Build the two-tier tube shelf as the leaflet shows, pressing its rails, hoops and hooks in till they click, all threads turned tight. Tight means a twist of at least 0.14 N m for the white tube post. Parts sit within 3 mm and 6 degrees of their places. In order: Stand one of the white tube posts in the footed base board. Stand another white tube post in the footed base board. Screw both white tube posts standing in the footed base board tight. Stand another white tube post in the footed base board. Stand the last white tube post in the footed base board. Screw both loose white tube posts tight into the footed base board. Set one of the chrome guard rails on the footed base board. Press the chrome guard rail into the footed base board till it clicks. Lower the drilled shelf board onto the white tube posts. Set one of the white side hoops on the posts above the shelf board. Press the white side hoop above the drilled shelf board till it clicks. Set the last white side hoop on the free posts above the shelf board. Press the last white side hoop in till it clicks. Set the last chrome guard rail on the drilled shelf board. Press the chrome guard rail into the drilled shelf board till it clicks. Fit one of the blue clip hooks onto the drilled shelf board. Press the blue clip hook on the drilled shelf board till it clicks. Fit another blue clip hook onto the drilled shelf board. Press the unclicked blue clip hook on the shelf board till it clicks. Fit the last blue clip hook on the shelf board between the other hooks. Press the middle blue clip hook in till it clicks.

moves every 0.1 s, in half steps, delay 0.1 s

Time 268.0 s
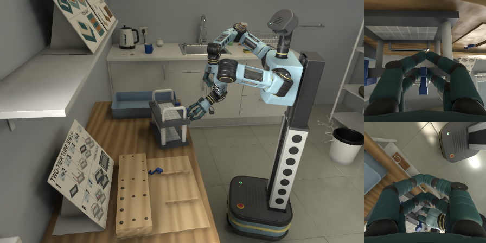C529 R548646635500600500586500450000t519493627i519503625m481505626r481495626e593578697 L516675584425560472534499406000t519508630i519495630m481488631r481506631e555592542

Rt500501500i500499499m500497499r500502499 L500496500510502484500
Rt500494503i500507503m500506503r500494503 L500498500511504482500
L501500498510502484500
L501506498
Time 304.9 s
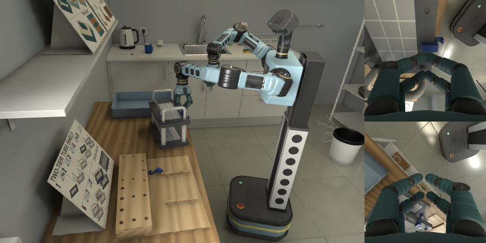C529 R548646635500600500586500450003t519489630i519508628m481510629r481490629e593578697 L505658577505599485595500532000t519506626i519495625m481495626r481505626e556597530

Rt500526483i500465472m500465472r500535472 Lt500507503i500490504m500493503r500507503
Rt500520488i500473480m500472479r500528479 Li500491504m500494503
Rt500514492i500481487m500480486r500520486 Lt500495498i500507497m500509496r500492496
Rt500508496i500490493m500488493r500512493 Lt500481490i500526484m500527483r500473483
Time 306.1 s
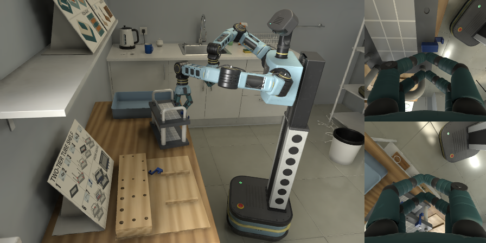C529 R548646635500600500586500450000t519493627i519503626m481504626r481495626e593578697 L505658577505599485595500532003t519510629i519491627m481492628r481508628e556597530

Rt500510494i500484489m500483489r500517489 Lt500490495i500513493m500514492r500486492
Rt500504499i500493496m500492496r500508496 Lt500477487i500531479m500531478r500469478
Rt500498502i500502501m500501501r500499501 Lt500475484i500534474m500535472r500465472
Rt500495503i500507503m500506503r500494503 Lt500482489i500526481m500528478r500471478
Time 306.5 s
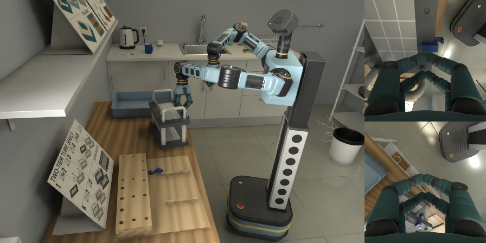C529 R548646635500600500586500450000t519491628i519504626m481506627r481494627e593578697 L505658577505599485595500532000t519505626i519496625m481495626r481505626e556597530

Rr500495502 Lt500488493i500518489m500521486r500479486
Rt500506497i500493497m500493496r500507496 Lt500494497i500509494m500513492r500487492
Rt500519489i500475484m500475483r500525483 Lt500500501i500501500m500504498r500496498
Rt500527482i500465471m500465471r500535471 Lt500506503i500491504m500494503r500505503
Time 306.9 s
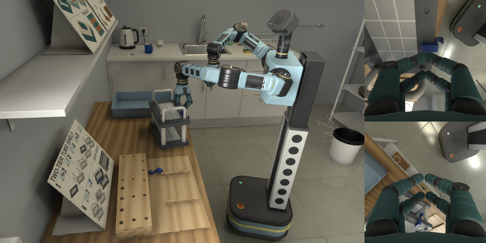C529 R548646635500600500586500450000t519492628i519505627m481506627r481493627e593578697 L505658577505599485595500532000t519506627i519495625m481495626r481505626e556597530

Rt500520488i500472479m500472479r500528479 Lt500507503i500491504m500494503r500506503
Rt500513493i500480487m500480487r500520487 Lt500505502
Rt500507497i500489494m500489494r500512494 Lt500490495i500514493m500515492r500485492
Rt500501500i500498499m500498499r500503499 Lt500477487i500531479m500531478r500469478
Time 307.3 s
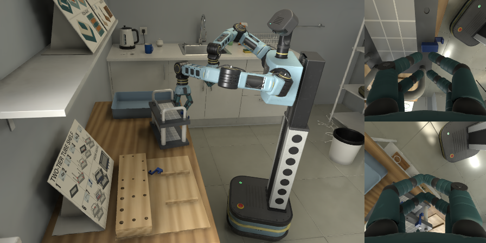C529 R548646635500600500586500450000t519493628i519503626m481505626r481494626e593578697 L505658577505599485595500532004t519510629i519490628m481492628r481508628e556597530

Rt500495502i500506503m500506503r500494503 Lt500474483i500535473m500534472r500465472
Lt500483489i500525482m500527479r500472479
Rt500498501i500503501m500502501r500498501 Lt500489494i500516490m500520487r500480487
Rt500512494i500483490m500483490r500518490 Lt500495498i500508496m500511494r500488494
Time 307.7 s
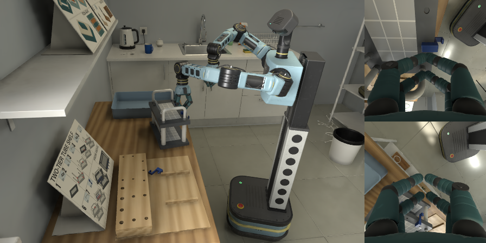C529 R548646635500600500586500450003t519488630i519508628m481509628r481490629e593578697 L505658577505599485595500532000t519506627i519496625m481495626r481505626e556597530

Rt500524486i500468476m500468476r500533476 Lt500501501i500499501m500502499r500498499
Rt500524485i500468474m500468474r500532474 Lt500507503i500491504m500494503r500506503
Rt500517490i500477483m500476483r500524483
Rt500510494i500486490m500484490r500516490 Lt500502501i500496502m500497501r500503501
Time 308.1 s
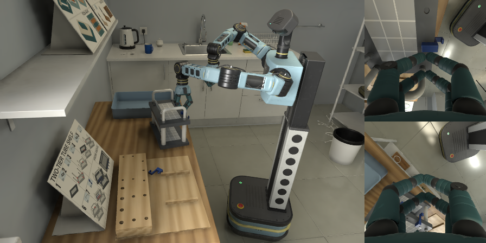C529 R548646635500600500586500450000t519493628i519502625m481505626r481495626e593578697 L505658577505599485595500532005t519511629i519490628m481491628r481509629e556597530

Rt500504498i500494496m500493496r500507496 Lt500487494i500517491m500517490r500483490
Rt500498501i500503501m500502501r500498501 Lt500476486i500533478m500532477r500468476
Rt500495503i500507504m500506503r500494503 Lt500476484i500533474m500533473r500467472
Rt500496502i500506503 Lt500482489i500525482m500527480r500473479
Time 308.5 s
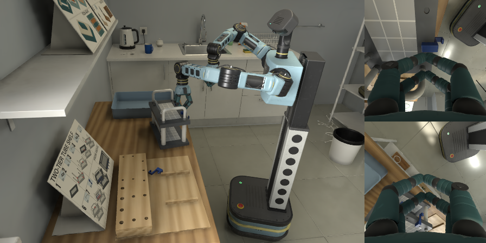C529 R548646635500600500586500450000t519490629i519505627m481508627r481492628e593578697 L505658577505599485595500532000t519505627i519496625m481495626r481505626e556597530

Rt500506498i500493497m500492497r500508497 Lt500488494i500517489m500519487r500481487
Rt500519489i500475483m500474483r500526483 Lt500494498i500509495m500510494r500489494
Rt500527483i500465471m500464471r500536471 Lt500501501i500501500m500502499r500498499
Rt500520488i500472479m500471478r500529478 Lt500506503i500491504m500493503r500507503
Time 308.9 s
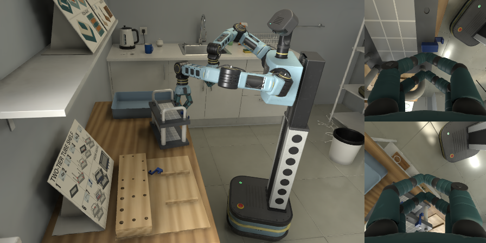C529 R548646635500600500586500450000t519493628i519503626m481505626r481495627e593578697 L505658577505599485595500532000t519507628i519495626m481494626r481506627e556597530

Rt500513492i500480487m500479486r500521486 Li500492503
Rt500507497i500489494m500488493r500513493 Lt500503501i500495502m500497502r500503502
Rt500501500i500498499m500497499r500504498 Lt500488494i500516491m500517491r500483490
Rt500495502i500506503m500505502r500495502 Lt500477485i500532477m500532476r500467476
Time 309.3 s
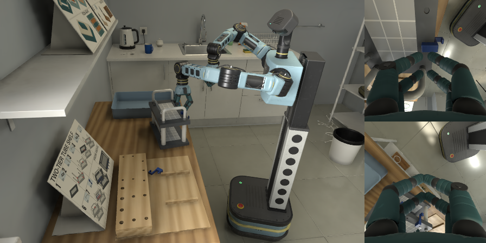C529 R548646635500600500586500450000t519492628i519503626m481505627r481494627e593578697 L505658577505599485595500532006t519511630i519489628m481490628r481510629e556597530

Ri500506503m500505502r500495502 Lt500476484i500533474m500533473r500467473
Rt500498501i500503501m500502501r500498501 Lt500483489i500525482m500526480r500473480
Rt500512494i500483490m500483490r500517490 Lt500489494i500517489m500518488r500481487
Rt500524486i500468477m500468477r500532477 Lt500495498i500509495m500510494r500489494
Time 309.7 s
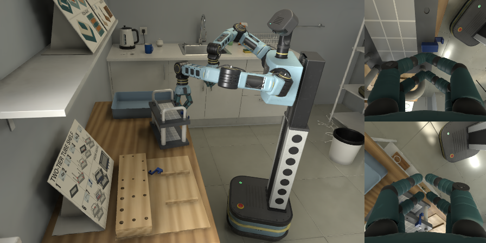C529 R548646635500600500586500450000t519491629i519505627m481506627r481494627e593578697 L505658577505599485595500532000t519505627i519495625m481495626r481505626e556597530

Rt500524484i500468473m500468473r500532473 Lt500501501i500500501m500501499r500498499
Rt500517490i500477483m500476482r500524482 Lt500507503i500491504m500493503r500507503
Rt500511495i500486491m500484490r500516490
Rt500504498i500494496m500493496r500507496 Lt500498499i500502499m500502499r500498499
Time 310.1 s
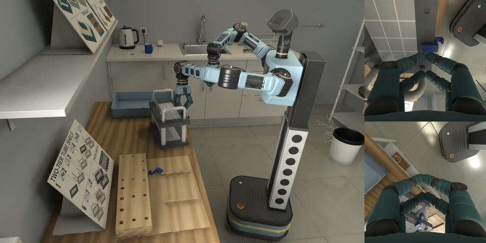C529 R548646635500600500586500450000t519492628i519502625m481505626r481495626e593578697 L505658577505599485595500532005t519511629i519490628m481490628r481510628e556597530

Rt500498501i500503501m500502501r500498501 Lt500484492i500522488m500521487r500479487
Rt500495502i500507503m500506503r500494503 Lt500474484i500535474m500535473r500465473
Lt500480487i500529478m500530477r500470477
Rt500501500i500500501m500498500r500502500 Lt500486492i500520486m500522485r500478485
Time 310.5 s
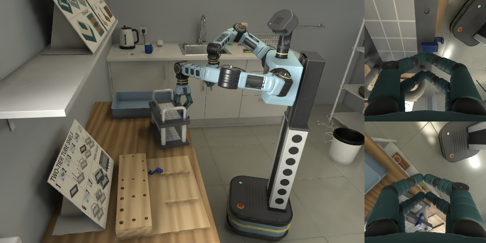C529 R548646635500600500586500450003t519488630i519508628m481509628r481490629e593578697 L505658577505599485595500532000t519505627i519496625m481495625r481505626e556597530

Rt500515493i500480489m500479488r500521488 Lt500492496i500512493m500513492r500486492
Rt500525485i500466475m500466475r500535474 Lt500498500i500503498m500505498r500495498
Rt500523485i500469474m500468474r500532474 Lt500505502i500494502m500495502r500504502
Rt500516491i500477484m500476483r500524483 Lt500507502i500491503m500493503r500507503
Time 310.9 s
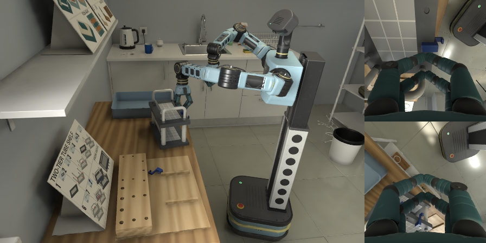C529 R548646635500600500586500450000t519493628i519502626m481504627r481495627e593578697 L505658577505599485595500532000t519507628i519494626m481493626r481507627e556597530

Rt500510495i500485491m500484490r500516490 Lt500505502i500493503
Rt500504498i500494496m500493496r500507496 Lt500492497i500510496m500511495r500489495
Rt500497501i500503501m500503501r500498501 Lt500479488i500528482m500529481r500471481
Rt500495502i500506502m500506502r500495502 Lt500474483i500535473m500536472r500464472
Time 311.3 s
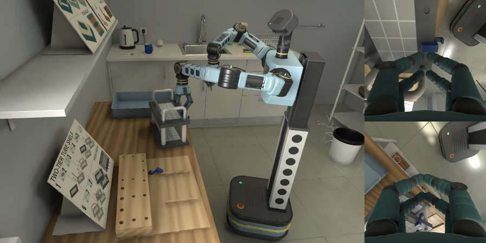C529 R548646635500600500586500450000t519492628i519503626m481505627r481494627e593578697 L505658577505599485595500532000t519507628i519493627m481494626r481506627e556597530

Rt500496502 Lt500481488i500527479m500529478r500471477
Rt500503500i500497500m500496499r500504499 Lt500488493i500520487m500521486r500478485
Rt500516492i500479488m500478487r500522487 Lt500494496i500511493m500513492r500486491
Rt500526484i500466474m500465474r500535474 Lt500499500i500503499m500505498r500495497
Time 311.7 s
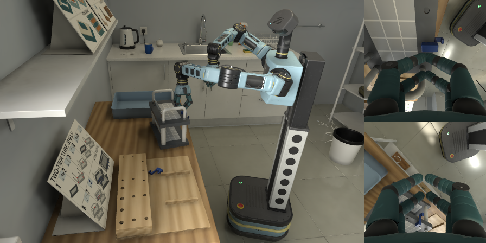C529 R548646635500600500586500450000t519492629i519504627m481505627r481494627e593578697 L505658577505599485595500532000t519506627i519495625m481495626r481505626e556597530

Rt500522485i500470475m500469475r500531475 Lt500506503i500493503m500495502r500504502
Rt500516491i500478484m500477484r500524483 Lt500507503i500491504m500493503r500506503
Rt500509495i500486491m500485491r500516490 Lt500505502i500493503
Rt500503499i500495497m500494497r500507496 Lt500492496i500511495m500511494r500489494
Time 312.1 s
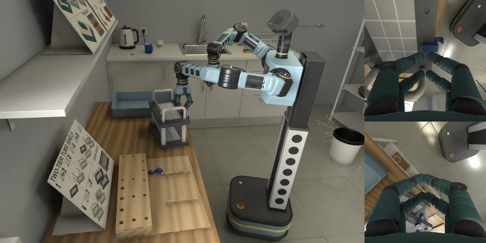C529 R548646635500600500586500450000t519493628i519503626m481505627r481495627e593578697 L505658577505599485595500532008t519512630i519488629m481489628r481510629e556597530

Rt500497502i500504502m500503502r500497501 Lt500479488i500529481m500529481r500471480
Rt500496502i500506503m500505502r500495502 Lt500474483i500535472m500535472r500465471
Lt500481488i500527479m500529478r500471477
Rt500508496i500489494m500488494r500512494 Lt500487493i500519487m500522485r500478485
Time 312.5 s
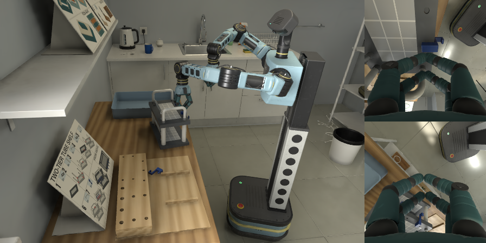C529 R548646635500600500586500450002t519489630i519507628m481509628r481490629e593578697 L505658577505599485595500532000t519505626i519496625m481495626r481505626e556597530

Rt500521488i500472481m500472481r500529481 Lt500493497i500511494m500513492r500486492
Rt500526483i500466471m500466471r500535471 Lt500499500i500502499m500505498r500495498
Rt500519488i500474480m500473479r500527479 Lt500505502i500493503m500495502r500504502
Rt500513493i500482488m500481487r500519487 Lt500507503i500491504m500494503r500506503
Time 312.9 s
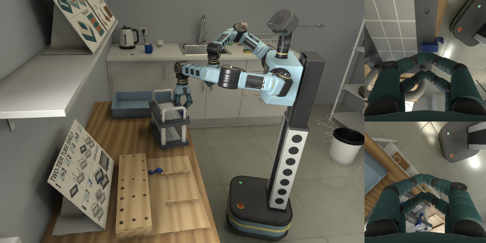C529 R548646635500600500586500450000t519493628i519502626m481504626r481495627e593578697 L505658577505599485595500532000t519508628i519494626m481494627r481507627e556597530

Rt500506497i500490494m500490494r500511494 Lt500505502i500493503
Rt500500501i500499499m500499499r500501499 Lt500492497i500510495m500511495r500488494
Rt500496502i500506502m500506502r500495502 Lt500479488i500528481m500528481r500471480
Rt500496502i500506503m500505502r500495502 Lt500474484i500535473m500535472r500465472
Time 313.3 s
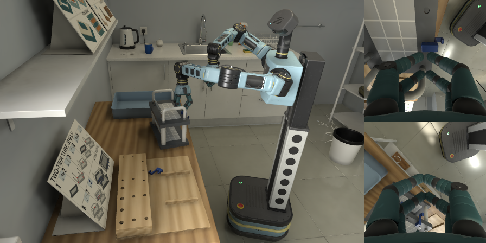C529 R548646635500600500586500450000t519491629i519505627m481507627r481493627e593578697 L505658577505599485595500532000t519506627i519495625m481494626r481505627e556597530

Rt500499500i500501500m500501500r500500501 Lt500481487i500528479m500530476r500470476
Rt500513493i500482489m500481489r500519489 Lt500487492i500520487m500523484r500478484
Rt500525484i500467475m500467475r500533475 Lt500493496i500512493m500515491r500485491
Rt500523485i500470475m500469475r500531474 Lt500499500i500503499m500506497r500494497
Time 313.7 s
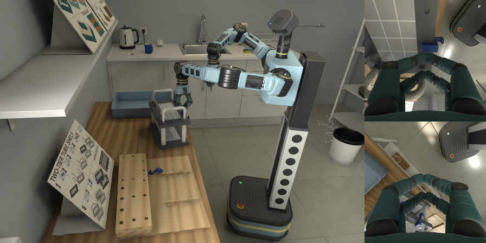C529 R548646635500600500586500450000t519493627i519502625m481504626r481495627e593578697 L505658577505599485595500532000t519506627i519496625m481495626r481505627e556597530

Rt500516491i500478485m500477484r500523483 Lt500505503i500494503m500497502r500503502
Rt500510495i500486491m500485491r500515490 Lt500506503i500491504m500494503r500506503
Rt500503499i500495498m500494497r500506497
Rt500497502i500504502m500503502r500497501 Lt500490495i500513493m500514492r500486492
Rt500495502i500507503m500506503r500495502 Lt500478487i500530479m500531478r500469478
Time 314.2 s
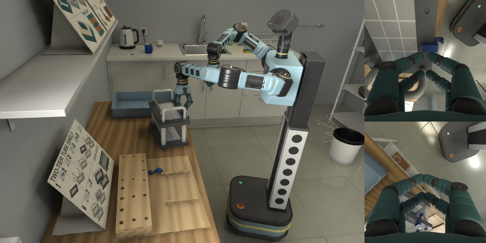C529 R548646635500600500586500450000t519491628i519503626m481505626r481494627e593578697 L505658577505599485595500532007t519511630i519488628m481490629r481510629e556597530

Rr500496502 Lt500475484i500534473m500533472r500467472
Rt500508496i500490494m500489494r500512494 Lt500484490i500523483m500525481r500474480
Rt500521488i500472481m500472481r500529481 Lt500490495i500515491m500517489r500482488
Rt500526483i500466472m500465472r500535472 Lt500496499i500507497m500509495r500491495
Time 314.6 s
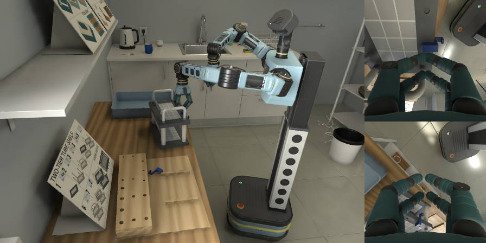C529 R548646635500600500586500450000t519492628i519504626m481506627r481494627e593578697 L505658577505599485595500532000t519505627i519496625m481495626r481505626e556597530

Rt500519489i500474481m500472480r500528480 Lt500502502i500498502m500499500r500500499
Rt500513493i500482488m500480487r500520487 Lt500507503i500491504m500493503r500507503
Rt500507497i500491495m500489494r500512494
Rt500501500i500499500m500498499r500503499 Lt500501500i500499501m500499501r500501501
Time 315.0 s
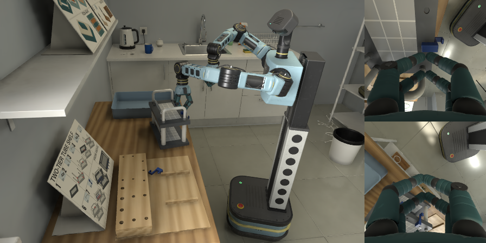C529 R548646635500600500586500450000t519492628i519502625m481505626r481495627e593578697 L505658577505599485595500532003t519510629i519491628m481491628r481509628e556597530

Rt500496503i500507504m500505503r500495503 Lt500486493i500519490m500519489r500481489
Rt500496502m500505502r500495502 Lt500475485i500534476m500534475r500466475
Ri500505502 Lt500477485i500532475m500532474r500468474
Rt500508496i500489494m500488494r500511494 Lt500483489i500524482m500525480r500475480
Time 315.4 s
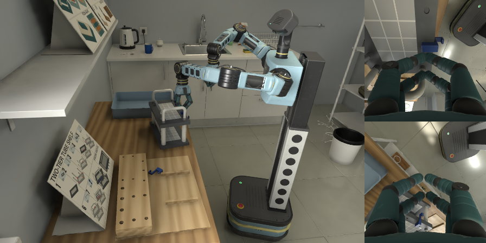C529 R548646635500600500586500450003t519489630i519508628m481509629r481491629e593578697 L505658577505599485595500532000t519505627i519496625m481495626r481505626e556597530

Rt500520488i500472481m500472481r500528481 Lt500489494i500516489m500518488r500482488
Rt500526482i500465471m500464471r500536471 Lt500495497i500508495m500509494r500490494
Rt500520488i500473480m500472479r500528479 L502496501t500501501i500499500m500501500r500499500
Rt500513493i500481488m500480487r500521487 L502478501t500506503i500491503m500493503r500507503
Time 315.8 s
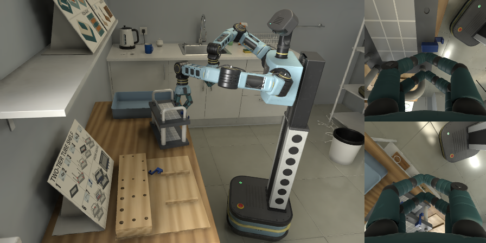C529 R548646635500600500586500450000t519493627i519502626m481504626r481495627e593578697 L505658577505599485595500532000t519507627i519495626m481494626r481506626e556597530

Rt500507497i500489494m500488494r500512493 L502452499t500506503i500492503
Rt500501500i500498499m500498499r500503499 L505418489500490500500t500499500i500500501m500501500r500499500
Rt500495503i500506503m500505503r500495503 L507396475500474500500t500485492i500520489m500520488r500480488e514456493
Rt500496502m500505502r500496502 L510410440500440500500t500475484i500534475m500534474r500466474
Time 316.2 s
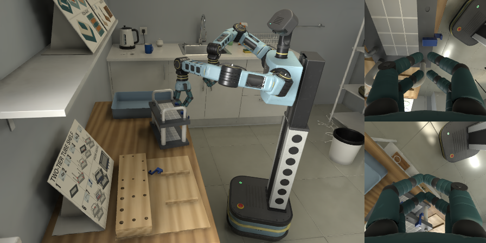C529 R548646635500600500586500450000t519491629i519504626m481506627r481493627e593578697 L505650576505599485594500534002t519509629i519491628m481491628r481509628e557594530

L512442408500406500500t500479485i500531475m500531474r500469474
Rt500509495i500488493m500487493r500513493 L515476382500380500500t500484490i500524483m500524482r500475481
Rt500521488i500471480m500471480r500529480 L516496370500368500500t500491495i500516490m500516489r500483489
Rt500526483i500465471m500466471r500534471 L517504366500364500500t500497498i500507496m500508495r500492495
